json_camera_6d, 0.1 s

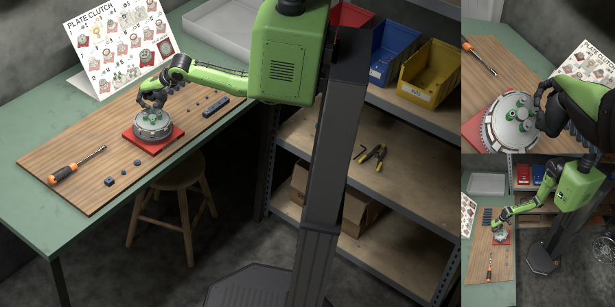R -260 -150 2112, -4 72 69, -88 -35 32, 0, tips 11 37 107, 25 54 109, 7 44 70, -10 41 62. Base. Camera 2317, 4 -73 -69
{"arm": {"position": [-0.260, -0.150, 2.112], "rotation": [-0.473, 0.593, -0.652, -0.880, -0.351, 0.320], "gripper": 0.000, "thumb": [0.011, 0.037, 0.107], "index": [0.025, 0.054, 0.109], "middle": [0.007, 0.044, 0.070], "ring": [-0.010, 0.041, 0.062]}, "base": [0.000, 0.000, 0.000]}

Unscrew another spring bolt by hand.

{"arm": {"position": [-0.259, -0.150, 2.113], "rotation": [-0.472, 0.594, -0.652, -0.881, -0.349, 0.320], "gripper": 0.001, "thumb": [0.008, 0.035, 0.106], "index": [0.027, 0.056, 0.108], "middle": [0.007, 0.045, 0.069], "ring": [-0.010, 0.041, 0.062]}, "base": [0.000, 0.000, 0.000]}
